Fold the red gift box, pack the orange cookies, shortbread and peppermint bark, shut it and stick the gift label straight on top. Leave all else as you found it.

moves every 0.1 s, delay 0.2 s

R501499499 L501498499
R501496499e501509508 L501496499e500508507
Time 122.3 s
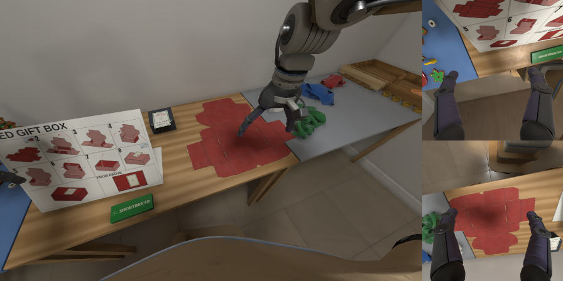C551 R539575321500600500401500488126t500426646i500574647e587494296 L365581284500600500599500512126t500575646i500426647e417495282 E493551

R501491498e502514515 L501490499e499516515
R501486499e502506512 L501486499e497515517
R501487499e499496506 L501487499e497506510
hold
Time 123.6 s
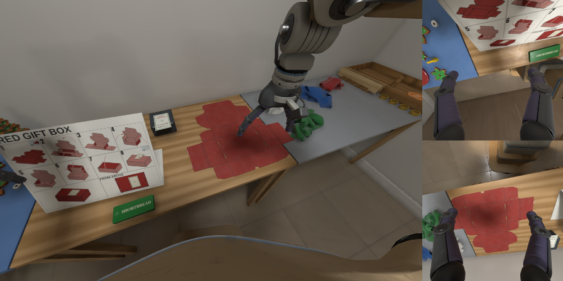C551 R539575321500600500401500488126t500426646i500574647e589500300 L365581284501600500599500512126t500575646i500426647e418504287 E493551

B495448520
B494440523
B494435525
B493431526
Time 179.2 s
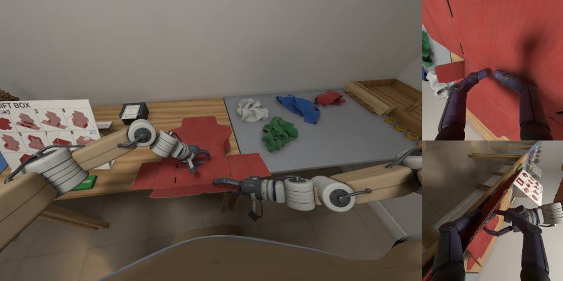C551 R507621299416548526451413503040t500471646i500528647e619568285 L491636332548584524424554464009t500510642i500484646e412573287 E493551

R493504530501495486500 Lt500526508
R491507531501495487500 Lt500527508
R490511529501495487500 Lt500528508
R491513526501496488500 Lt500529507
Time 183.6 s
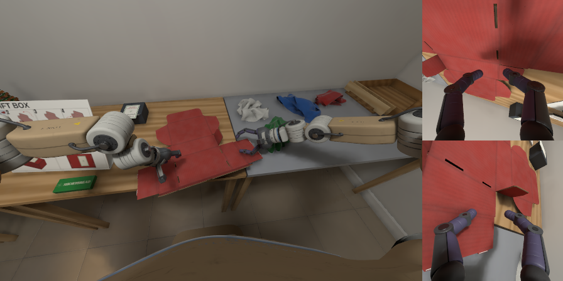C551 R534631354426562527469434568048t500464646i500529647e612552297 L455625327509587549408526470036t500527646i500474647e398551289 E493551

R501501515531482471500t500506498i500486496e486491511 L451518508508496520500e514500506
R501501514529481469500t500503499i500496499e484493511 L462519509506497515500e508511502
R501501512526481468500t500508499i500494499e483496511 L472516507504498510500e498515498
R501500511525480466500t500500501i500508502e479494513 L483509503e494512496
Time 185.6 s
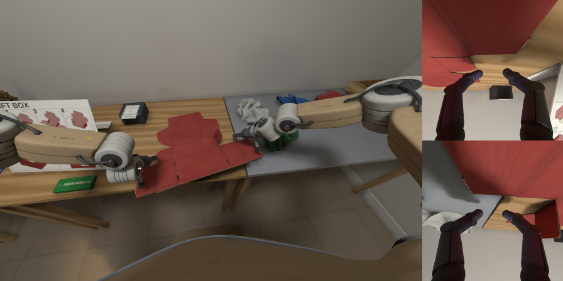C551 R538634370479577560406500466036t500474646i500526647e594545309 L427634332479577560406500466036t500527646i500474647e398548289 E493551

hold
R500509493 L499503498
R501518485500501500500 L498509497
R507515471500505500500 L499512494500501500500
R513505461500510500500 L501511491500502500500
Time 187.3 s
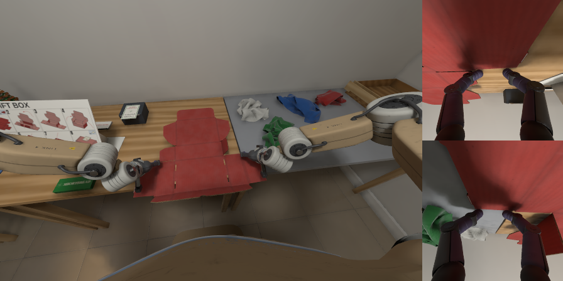C551 R546639345492577563401500487036t500474646i500526647e600551306 L430639332492577563401500488035t500527646i500474646e390548284 E493551

L534473498482496480500t500496500i500505500
L553486495480495477500t500499500i500501500e515490510
Ri500500499 L564495494479495477500t500493498i500511497e523500515
L566498494479495477500t500497500i500502500e523506514
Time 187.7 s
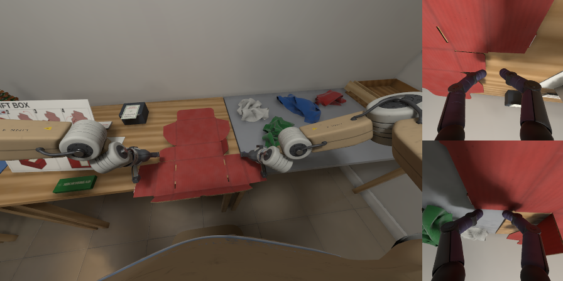C551 R546639345492577563401500487035t500474646i500526647e600551306 L437628332505586551403515483023t500521646i500481646e387540284 E493551

L565500494479495476500t500492497i500512496e523513512
L565500494480496476500t500502501i500498501
L563503496483497480500t500501501i500497501
L558508497487497485500
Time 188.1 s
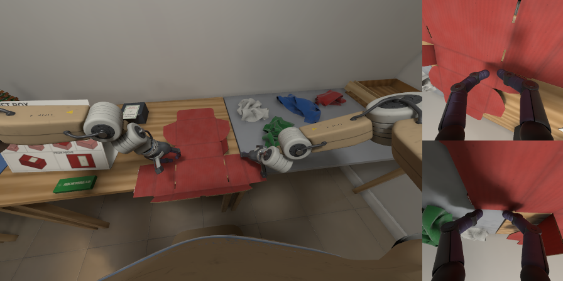C551 R546640345492577563401500487036t500474646i500526646e599551306 L463628329531591526413538468011t500515645i500487645e397542289 E493551

Ri500500501 L546513499493498491500
L535515501497499495500
L518514501
R500497500 L506512500
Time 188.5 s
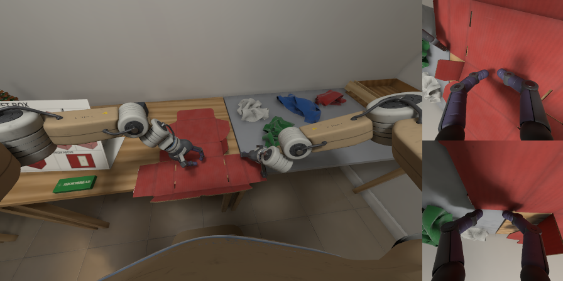C551 R546639345492577563401500487036t500474646i500526646e599551305 L487631328549586510424549456015t500516646i500485646e409550293 E493551

R499492502 L499510499
R498485501500499501500t500504500i500495500 L499509498
R496478490501494508500 L499509499
R494472475501487517500t500504500i500495500e556493466 L499510499
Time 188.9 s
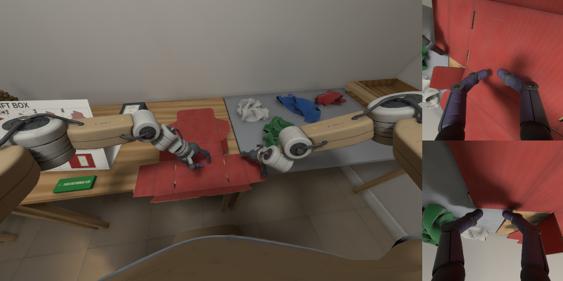C551 R546638346492577563401500487036t500474646i500526647e600550305 L492637329551586510425549456015t500516646i500484646e414555293 E493551

R493465464501481524500t500504500i500495500e572501444 L500508499t500505502
R492459460503478528500t500504500i500495500e567503434 Lt500509504
R488461456504478529500t500504500i500495500e551503438 Lt500512505
R484468452504480526500t500504500i500495500e533506449 L500504499t500514506
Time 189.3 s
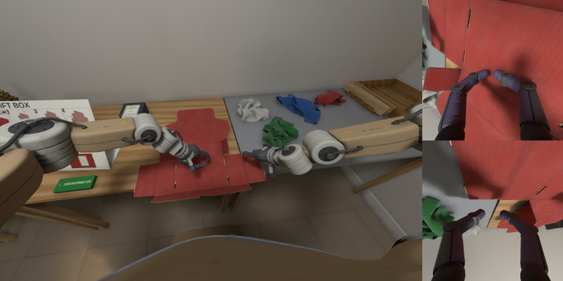C551 R543629338468573560406482473026t500479646i500521647e618548294 L492639329551585510425550456007t500509642i500484646e415556293 E493551

R481481447504483522500t500504500i500495500 Lt500515506
R479490443503486519500t500504500i500495500 Lt500517507
R478496442502488516500t500504501i500495500 Lt500518507
R476499443502489515500t500504501 Lt500520507
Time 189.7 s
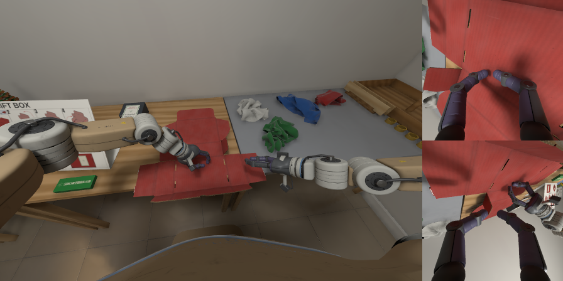C551 R536616319431553549428454448015t500484646i500515647e633550274 L492639330551585510425550456008t500509642i500484646e414556294 E493551

R473505445502490514500t500502500i500496499 Lt500521507
R470511449501491511500t500506497i500490496 Lt500522507
R464521457501494508500t500501500i500499500 Lt500523507
R459529469500497504500i500502501 Lt500524507
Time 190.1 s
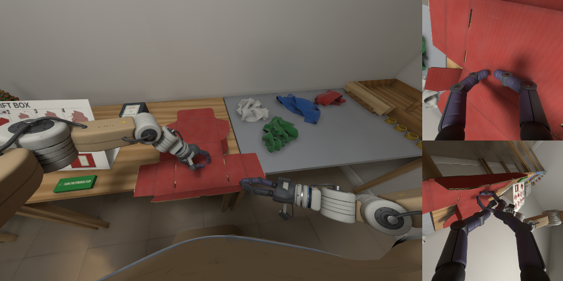C551 R526615296415536538447443437006t500488647i500510647e632559270 L492638330551585511425550456009t500511643i500484646e414556294 E493551

R456531482500498502500t500499501 Lt500525507
R457527494
R466516508 Lt500526506
R475506516
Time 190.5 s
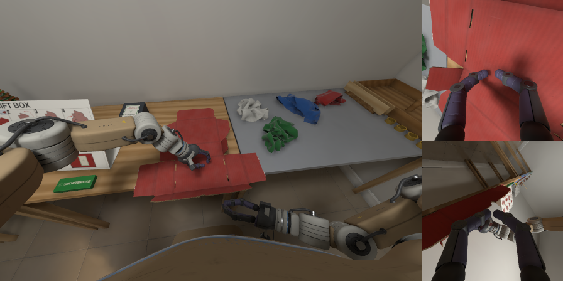C551 R510626283410529533456439434003t500489646i500509646e619580274 L492638330551585511425550456011t500512644i500484646e414556294 E493551

R488500513 Lt500526506
Lt500526506
Lt500526506
hold
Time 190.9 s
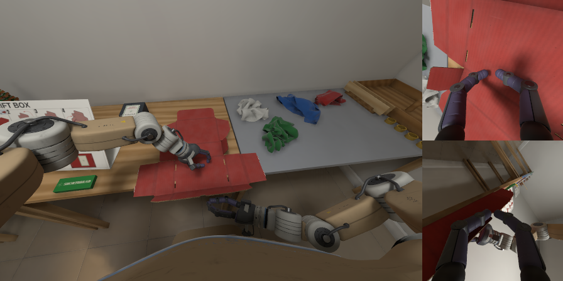C551 R500631287410529533457439434004t500490646i500510647e610586278 L492638330551585511426550456012t500513644i500484646e415556294 E493551

R499498500 Lt500526506
R499495505
R499492511498501499500 Lt500527506
R498488516494501498500
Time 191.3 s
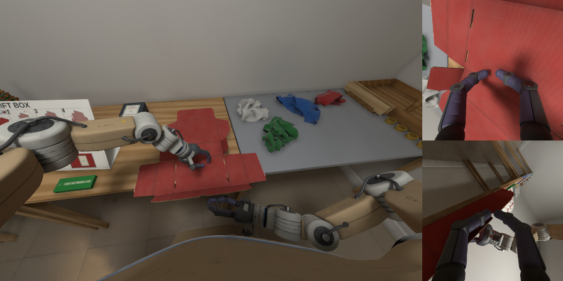C551 R499630287410529533456439434004t500490646i500510647e610586278 L492638330551585511426550456012t500513645i500484646e415556294 E493551

R497485519489500498500
R496486522486500497500
R495489525485501496500
R495493527485502496500
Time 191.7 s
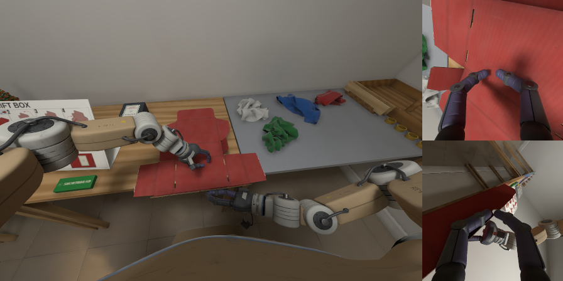C551 R499626294411534530454433441003t500490646i500510647e611581283 L492638330551585511426550456012t500514645i500484646e415556294 E493551

R496496525486502496500
R497498517490501497500
R499498508t500498501 Lt500527505
hold
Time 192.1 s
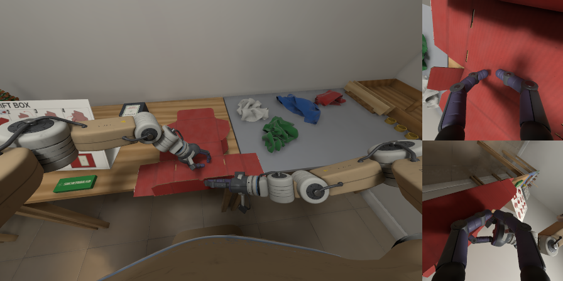C551 R497624304414544524450425457002t500491645i500510647e610572292 L492638330551585511426550456012t500514645i500484646e415556294 E493551

hold
R497503509495501498500t500497501e493493509
R496506518490502497500e489487515
R496508522488503496500 Lt500526506
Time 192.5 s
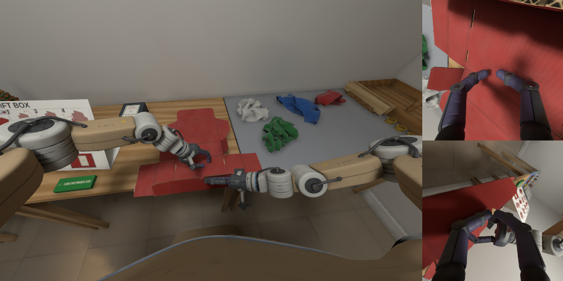C551 R497624305414546523449425458002t500491646i500510647e609570293 L493638330551585511426550456013t500514644i500484646e415556294 E493551

R497509518489503496500t500496502
R497511516489503496500
R497513513490502496500t500495502
R497515512493502497500
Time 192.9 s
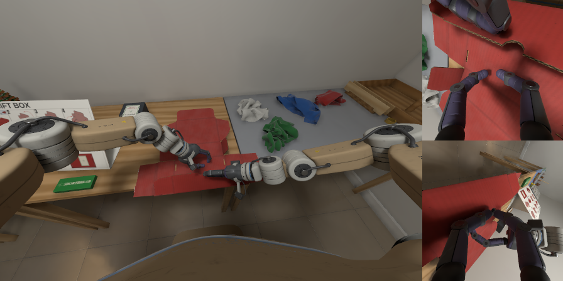C551 R496628312417553518444422473002t500492645i500510647e605565298 L493638330551585511426551456013t500515644i500484646e415556294 E493551

R497517512t500490504 L496509496499500501500
R498515509499501499500t500488504 Lt500525507
R498513508t500486505
Rt500483505
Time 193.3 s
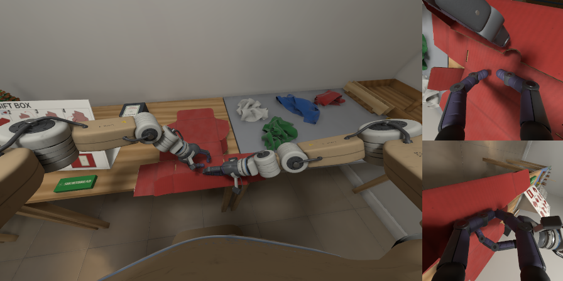C551 R496631316420557515441422481000t500497644i500511647e601564302 L492638331551585512425550456013t500515644i500484646e414556295 E493551

R498510506501499502500t500481506
R499500499505498504500t500479506 Lt500526506
R501489489511496506500t500477506
R503483477516495508500t500477506
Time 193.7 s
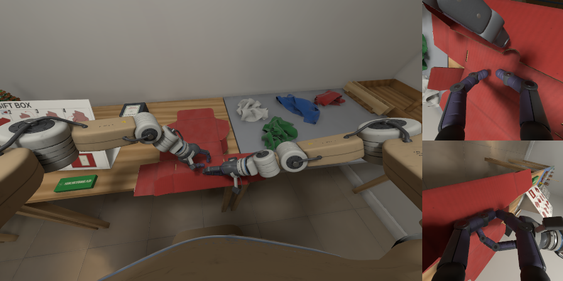C551 R496631316421559516439423481000t500498643i500512647e601564302 L492638331551585512425551457012t500514645i500484646e415556295 E493551

R506481468516496508500t500477504i500505500e520512481
R509471474497504508500t500471499i500517500e520496488
R511460486474512507500t500462494i500529500 L497509497
R514459498461516507500t500457490i500537500
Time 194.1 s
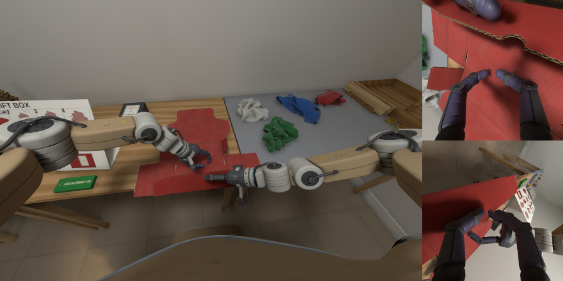C551 R498624306415548522447423464023t500473649i500512647e607567296 L492638330551585511425550456012t500514645i500484646e414556294 E493551

R518466505458516506500t500462490i500534499
R523481515458516506500t500475493 Lt500527505
R528494524456517506500t500488497
R531504531457516506500t500501502e513488490
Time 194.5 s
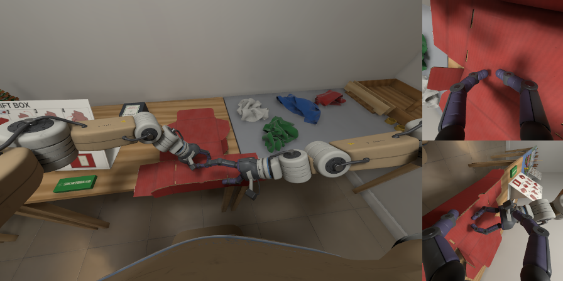C551 R504609306415550515453414520109t500425639i500550647e616556294 L492638330551585511425550456012t500514645i500484646e415556294 E493551

R533507534458516506500t500509505e508493493
R533509535458517506500t500515506e504498496
R533509536458517506500t500517505e500501500
R533511536458517506500t500514503e495507504 Lt500525506
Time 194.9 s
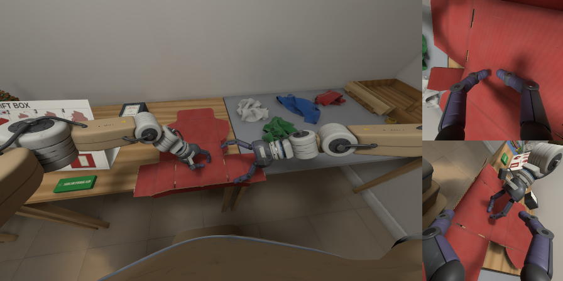C551 R517611318413549505472440575116t500424641i500557646e621550290 L492638330551585511425550456013t500515644i500484646e415556294 E493551

R530515537460516505500t500509502
R519528537468513504500
R506540537478509503500
R495545532
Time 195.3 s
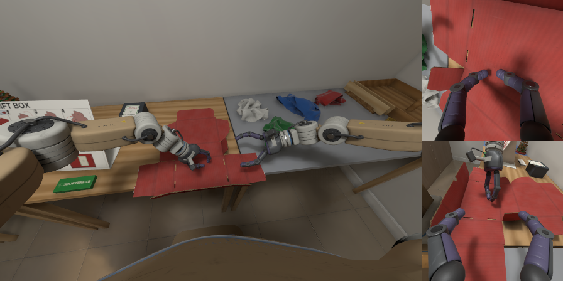C551 R530617334410543499495492600100t500441646i500557646e620552290 L492638330551585511425550456013t500515644i500484646e414556294 E493551

R490540524497502500500
R492525513
R496508504
hold
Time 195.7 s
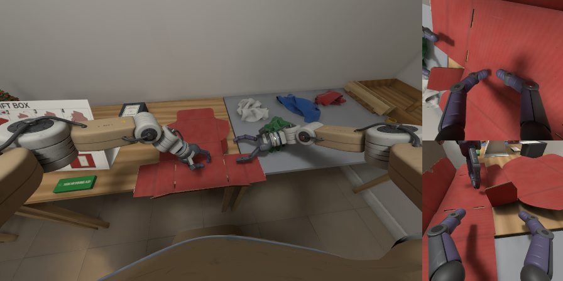C551 R529633346408540497500507600100t500441646i500557646e605565298 L492638330551585511425550456013t500514644i500484646e414556293 E493551

hold
Lt500524507
hold
R498499500
hold
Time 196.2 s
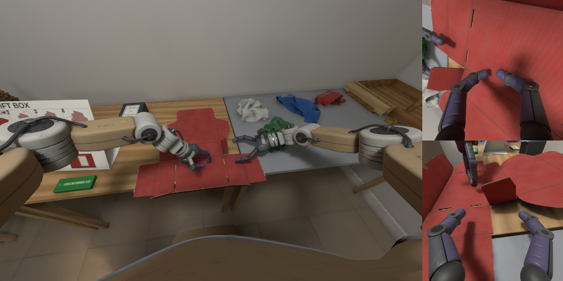C551 R529634346409541499501506600100t500441646i500557646e602567299 L492638330551585511425550456013t500514644i500484646e414556294 E493551

Lt500525506
R499499499
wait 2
L496497493508500503500
L495486486514499504500e482490498
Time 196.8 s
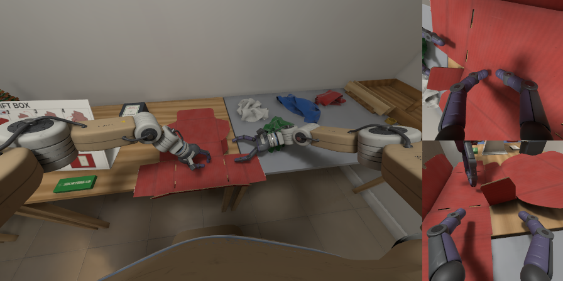C551 R529635347409541499501506600100t500441646i500557646e602567299 L492638330551585511425550456012t500514645i500484646e414556294 E493551

L497484469504500501500
L502490454490500498500t500512501
L505498451483501497500t500501499
L505505457484501497500t500486497
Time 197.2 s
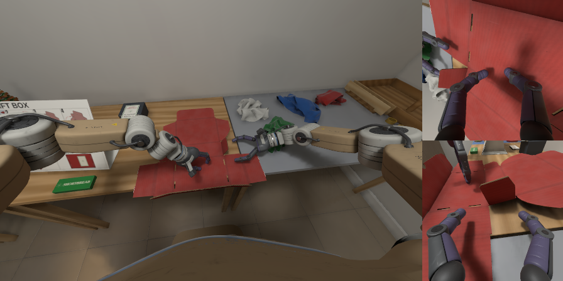C551 R529634346409541499501506600100t500441646i500557646e602567298 L491634324548585519424552461032t500533650i500484646e409553292 E493551

L502511472t500482496
R497500498500499500500 L500512488496500499500t500484497
R487505497500496500500 L499510497t500491498
R477510496500493500500 L499508499t500496499
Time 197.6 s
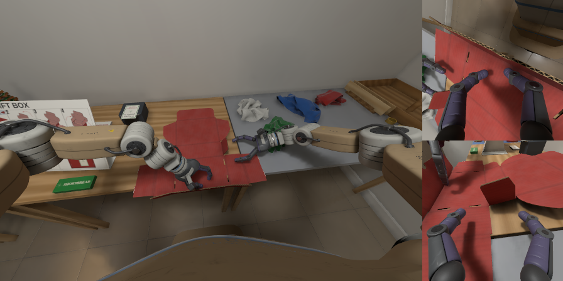C551 R529634346409541499501506600100t500441646i500557646e603567298 L493635308552586503426546452024t500525648i500484646e408556291 E493551

R471510496501492500500 L500506499t500499500
R471506496501494500500 Lt500501501
R474502495
R479499495 Lt500503502
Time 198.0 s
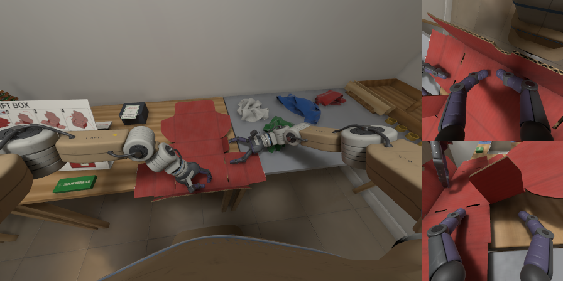C551 R522638345409540491493506600100t500441646i500557646e593570302 L493639307552586501426546451013t500514645i500484646e408559291 E493551

R488497496500500499500 Lt500504502
L500499500t500505502
L499491502t500505502
L498483507502500501500t500506502
